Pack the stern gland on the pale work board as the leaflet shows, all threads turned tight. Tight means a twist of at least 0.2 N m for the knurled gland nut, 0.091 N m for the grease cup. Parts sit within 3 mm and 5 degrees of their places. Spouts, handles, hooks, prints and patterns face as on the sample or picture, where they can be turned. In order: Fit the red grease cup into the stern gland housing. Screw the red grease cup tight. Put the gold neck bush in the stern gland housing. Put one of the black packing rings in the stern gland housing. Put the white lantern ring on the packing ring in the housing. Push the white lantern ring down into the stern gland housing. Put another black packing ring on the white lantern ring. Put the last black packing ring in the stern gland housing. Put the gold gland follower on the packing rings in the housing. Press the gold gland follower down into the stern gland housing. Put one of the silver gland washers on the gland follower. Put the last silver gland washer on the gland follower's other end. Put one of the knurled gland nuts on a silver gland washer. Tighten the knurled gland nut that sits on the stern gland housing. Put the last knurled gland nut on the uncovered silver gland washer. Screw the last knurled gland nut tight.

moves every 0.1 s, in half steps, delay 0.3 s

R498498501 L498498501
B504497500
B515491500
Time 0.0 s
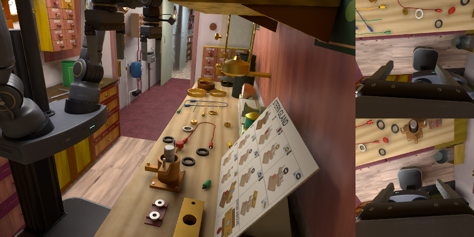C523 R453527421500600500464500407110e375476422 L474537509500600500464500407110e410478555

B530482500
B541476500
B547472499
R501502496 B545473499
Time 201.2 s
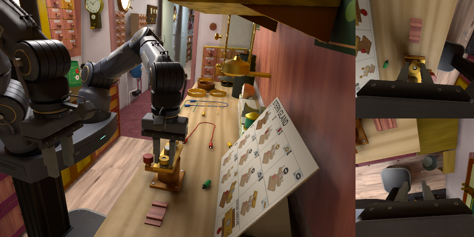C523 R443575357499600500470500405033e383476389 L497587386500600501407500536028e475518461

L498498499498610501500
L498498499500610500500
L496498501500610500500
L496498501501610502500
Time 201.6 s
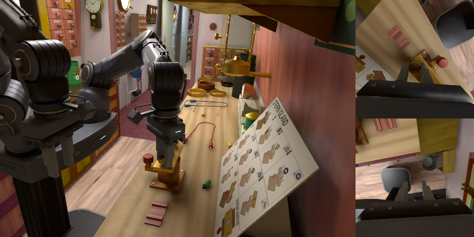C523 R443575357499600500470500405033e383476389 L497587386501600501459500591028e478521462

L496498501501608502500e511518503
L496498501501606502510
L496498501500582500507
L497498503500552500500
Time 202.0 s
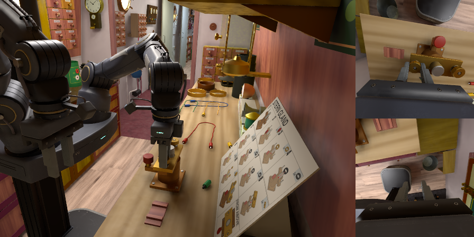C523 R443575357499600500470500405033e383476389 L497587386501600500534500594028e480523462

L497498503500512500500
L499498502500474500500
L501498502500434500500
L501498504500404500500e495496497
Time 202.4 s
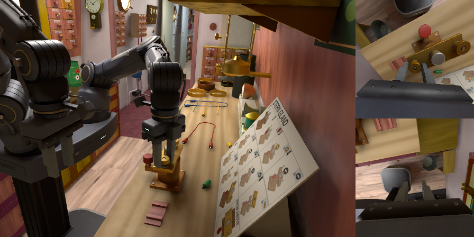C523 R442575357500600500470500405033e383476389 L496587386501600500568499574035e481524463

L499498504500388500500
L497498503500386500500
L499498502500384500500
L499498502500384500500
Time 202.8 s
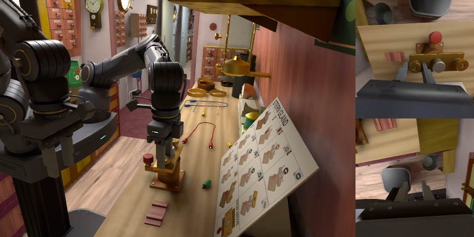C523 R443575357499600500470500405033e383476389 L497587386501600501504499600035e479523462

L499498502500384500500
L499498502500384500500e491492497
L499498502500386500500
L499498502500386500500
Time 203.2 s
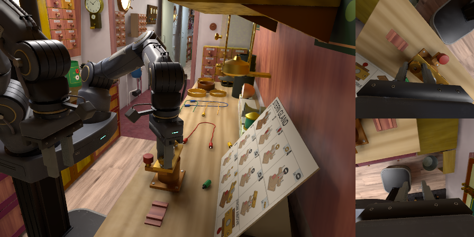C523 R443575357499600500470500405033e383476389 L496587386500600501437499578035e477520461

L499498502499386498500
L499498502499386498500e493492496
L499498502500384500500
L499498502500386500500
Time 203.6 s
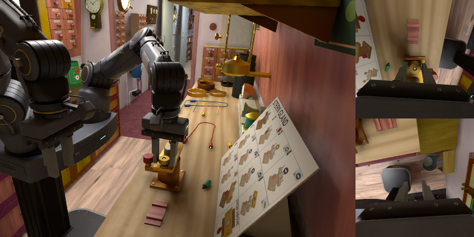C523 R443575357499600500470500405033e383476389 L496587386500600501400500508035e474517460

L499498502500386500500
L499498502500386500500
L499498504500384500500
L499498502500384500500
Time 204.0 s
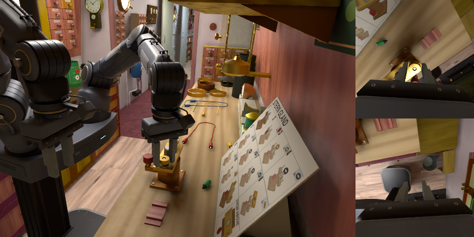C523 R443575357499600500470500405033e383476389 L496587386500600501426500433035e472515459

L499498502500386500500
L499498502499386498500e488492495
L499498502499386498500
L499498502500386500500
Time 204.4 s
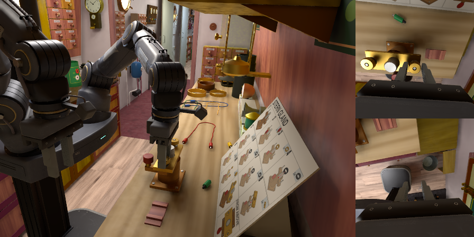C523 R443575357499600500470500405033e383476389 L496587386499600500499500400035e469513457

L499498502498384501500
L499498502500388500489
L499498502500414500500
L499500502500444500500
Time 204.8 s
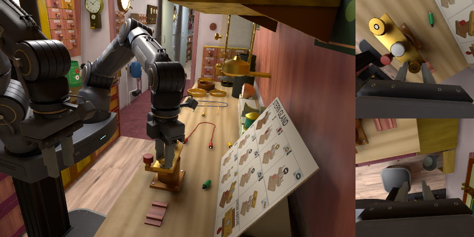C523 R443575357499600500470500405033e383476389 L496587386500600500572500430035e465510456

L499500502499472498500
hold
hold
hold
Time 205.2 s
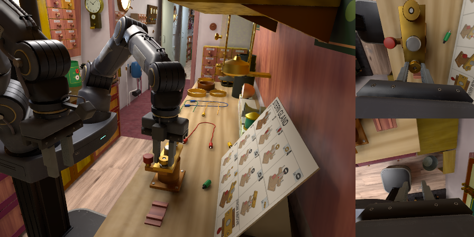C523 R443575357499600500470500405033e383476389 L496587386500600500595500469028e463509455

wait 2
L499500502500544500500
L499500502500588500500
L499500502500606500500e522512512
L499500502498606501500
L499500502498610501500
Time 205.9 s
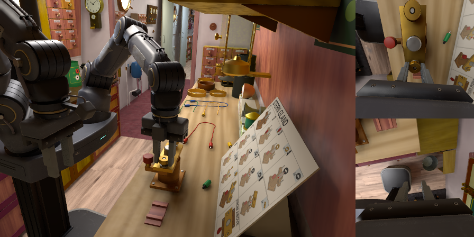C523 R442575357499600500470500405033e383476389 L496587386500600500587500451028e464510455

L499500502500608500500
L499500502500608500500
L499500502500610500500
L499500502500610500500
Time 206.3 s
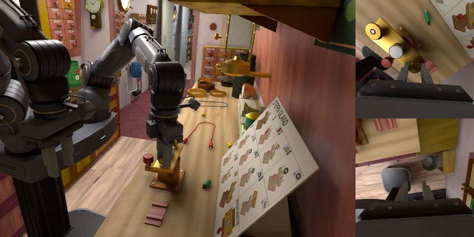C523 R443575357500600500470500405033e383476389 L496587386500600500529500404028e468512457

L501500502500610500500
L500500500500610500500e521520506
L500500500500608500500
L498500501500610500500
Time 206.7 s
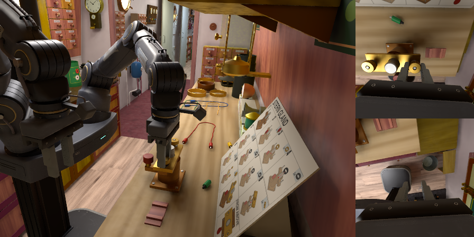C523 R443575357499600500470500405033e383476389 L496587386500600500453500412028e471514459

L498500501500608500500
L498500501500610500500
L498500501500608500500
L498500501500610500500
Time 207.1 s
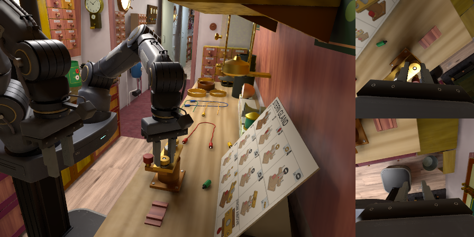C523 R443575357499600500470500405033e383476389 L496587386500600501405500470028e474516460

L498500501500610500500
L498500501500610500500
L498500501500610500500e513518502
L498500501500610500500
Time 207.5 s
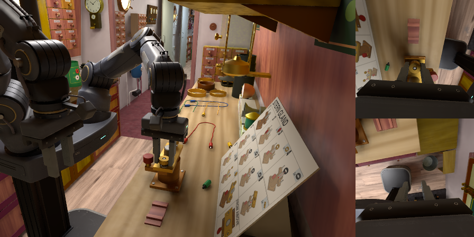C523 R443575357499600500470500405033e383476389 L497587386500600500411500545028e476518461

L498500501500610500500
L496500501500608500500
L496500501500608500500
L496500501500610500500e513520502
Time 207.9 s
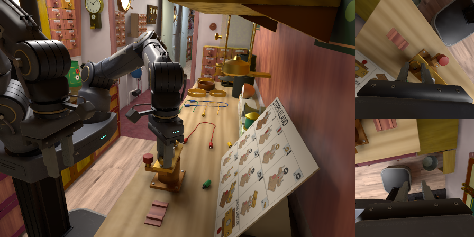C523 R443575357499600500470500405033e383476389 L497587386501600500468500595028e478521462

L496500501500606500510
L496500501500582500507
L497500503500552500500
L499498502500512500500
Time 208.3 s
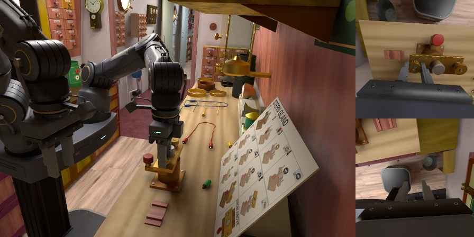C523 R443575357499600500470500405033e383476389 L497587386501600500543500590028e481524463

L501496502500474500500
L501496502500432500500
L499498502500404500500
L499498504500390500500
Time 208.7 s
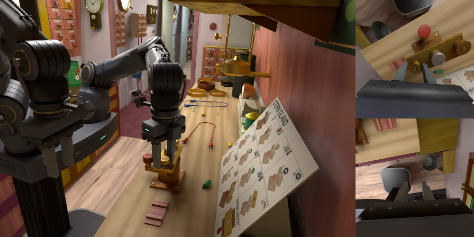C523 R443575357499600500470500405033e383476389 L496587386500600500562500578035e481524463

L499498504500386500500e494494495
L499498502500384500500
L499500502500384500500
L499498502500386500500
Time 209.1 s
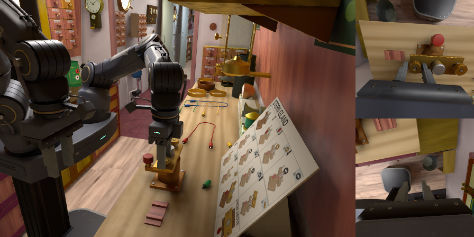C523 R443575357499600500470500405033e383476389 L497587386500600500504500600035e479522462

L499498504500384500500
L499498502500384500500
L499498502500384500500e492494494
L499498502500386500500
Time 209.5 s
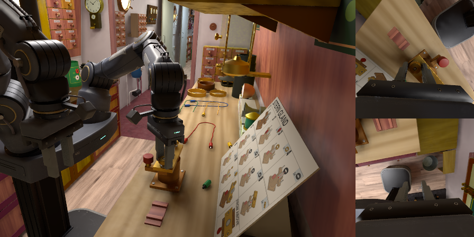C523 R443575357499600500470500405033e383476389 L496587386500600500430500572035e477519461

L499498502500384500500
L499498502500384500500
L499498502500384500500
L499498502500386500500
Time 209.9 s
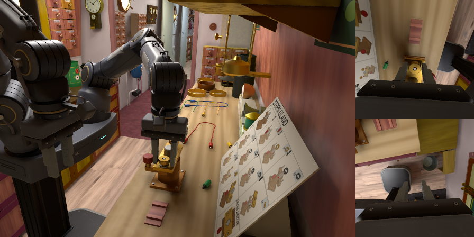C523 R443575357499600500470500405033e383476389 L497587386500600501400500498035e474517460

L499498502500386500500
L499498502500384500500e491492497
L499498502500386500500
L499500504500386500500
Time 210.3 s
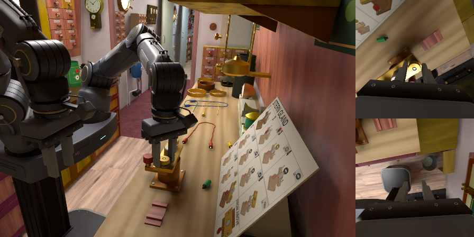C523 R443575357499600500470500405033e383476389 L496587386499600500442500419035e471514459

L499500502500386500500
L499498502500384500500
L499496502499384498500
L499498502499384498500
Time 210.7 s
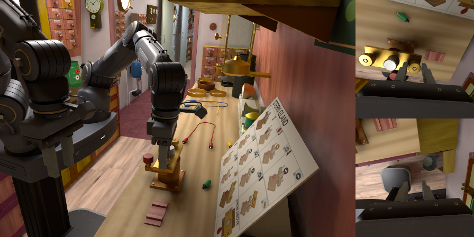C523 R443575357499600500470500405033e383476389 L496587386499600500508500400035e468512457

L499498502500390500484e488496493
L499500502500414500500
L499500504500444500500
L499498502500474500500
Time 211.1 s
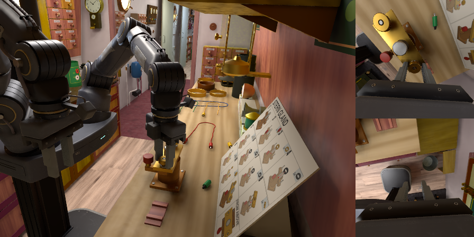C523 R442575357499600500470500405033e383476389 L496587386500600500578500438035e465510455

L499498502
hold
hold
hold
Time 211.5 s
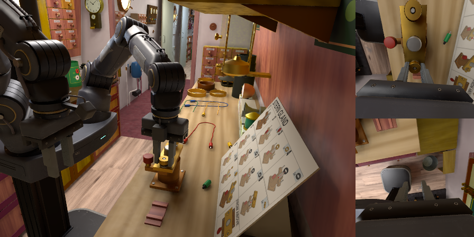C523 R443575357499600500470500405033e383476389 L496587386500600500595500469027e464510455

hold
L499498502500542500500
L499498502498584501500
L499498502498604501500
L499498502498606501500
L499498502498608501500
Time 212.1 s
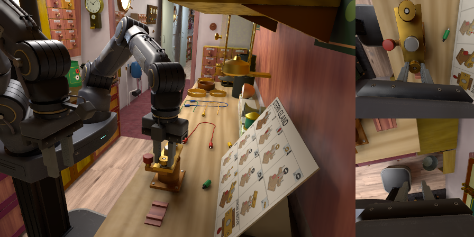C523 R443575357499600500470500405033e383476389 L496587386500600500582500443027e465510456

L499498502498610501500
L499498502498608501500e524516510
L499498502500608500500
L499498502500610500500
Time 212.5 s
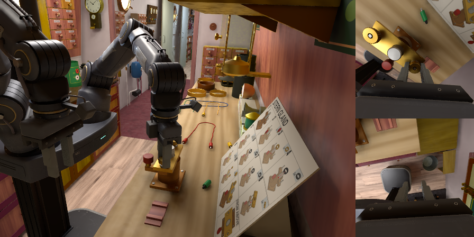C523 R443575357499600500470500405033e383476389 L496587386500600500520500402027e468512457

L499498502501608502500
L499498502501608502500
L499498502500606500500
L499498502500608500500
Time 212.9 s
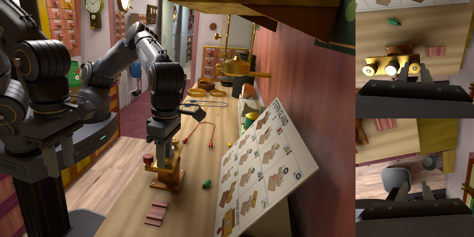C523 R443575357499600500470500405033e383476389 L496587386500600500446500416027e471514459

L499498502500608500500
L499498502501608502500e516518504
L498498501501606502500
L498498501500608500500
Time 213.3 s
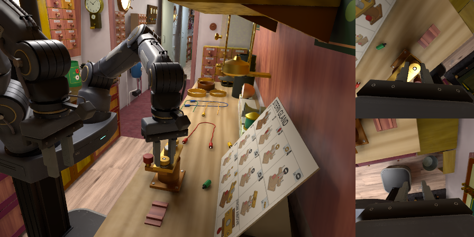C523 R443575357499600500470500405033e383476389 L496587386500600500403500477027e474516460

L498498501500608500500
L498498501500608500500
L499498502500606500500e513518502
L499498502500610500500
